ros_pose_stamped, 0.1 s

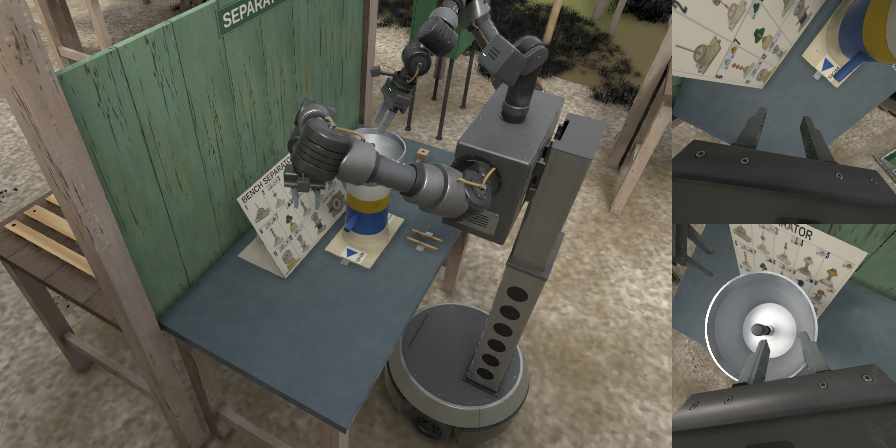R 405 34 413, 32 28 -90, 66 -75 -1, 42. L 477 319 281, 0 0 -100, -90 -44 0, 48. Base. Camera -134 1179 1194, 37 -62 -69, -86 -52 0
right_pose: {position: {x: 0.4045, y: 0.0336, z: 0.4134}, orientation: {x: -0.914, y: -0.342, z: -0.203, w: 0.079}}
right_gripper: {position: 0.0424}
left_pose: {position: {x: 0.4766, y: 0.3194, z: 0.2813}, orientation: {x: -0.847, y: 0.531, z: 0.001, w: 0.001}}
left_gripper: {position: 0.0484}
base: {forward: 0.0000, left: 0.0000, turn_left: 0.000}

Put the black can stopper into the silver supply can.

right_pose: {position: {x: 0.4106, y: -0.0282, z: 0.4173}, orientation: {x: -0.915, y: -0.342, z: -0.202, w: 0.079}}
left_pose: {position: {x: 0.4769, y: 0.3187, z: 0.2814}, orientation: {x: -0.847, y: 0.531, z: 0.001, w: 0.001}}
